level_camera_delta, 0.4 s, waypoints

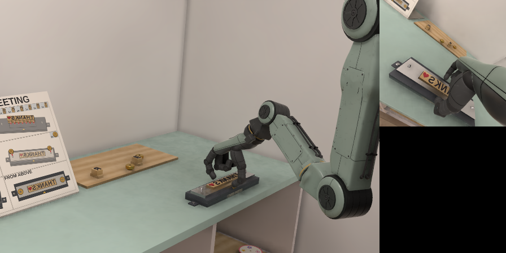R 149 551 1468, -2 100 -1, -79 -1 61, 37, tips 19 18 139, 20 95 138, 8 53 84, -13 49 74. Base. Camera 585, 2 26 97, 100 -8 0

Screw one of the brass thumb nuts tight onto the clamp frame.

R479462508500500500501t501500498i500499499m500500505r500499505
